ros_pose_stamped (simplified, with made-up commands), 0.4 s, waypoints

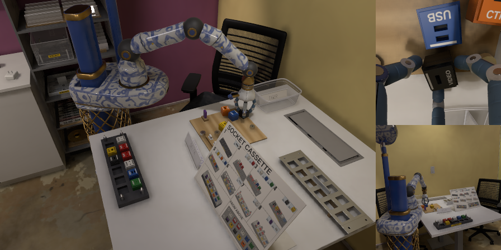R 645 11 41, 1 0 -100, 3 100 0, 49, tips 0 -33 147, 28 16 147, -28 16 147. Base. Camera 578 -1227 962, -15 75 -64, 98 18 -2
pose: {position: {x: 0.6453, y: 0.0106, z: 0.0406}, orientation: {x: 0.015, y: 1.000, z: -0.002, w: 0.004}}
gripper: {position: 0.0486}
thumb: {thumb_x: 0.0000, thumb_y: -0.0327, thumb_z: 0.1471}
index: {index_x: 0.0281, index_y: 0.0159, index_z: 0.1467}
middle: {middle_x: -0.0276, middle_y: 0.0160, middle_z: 0.1469}
base: {forward: 0.0000, left: 0.0000, turn_left: 0.000}

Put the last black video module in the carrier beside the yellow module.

pose: {position: {x: 0.6453, y: 0.0106, z: 0.0407}, orientation: {x: 0.015, y: 1.000, z: -0.002, w: 0.004}}
gripper: {position: 0.0284}
thumb: {thumb_x: 0.0000, thumb_y: -0.0213, thumb_z: 0.1435}
index: {index_x: 0.0150, index_y: 0.0083, index_z: 0.1417}
middle: {middle_x: -0.0140, middle_y: 0.0082, middle_z: 0.1420}
base: {forward: 0.0001, left: 0.0000, turn_left: 0.000}
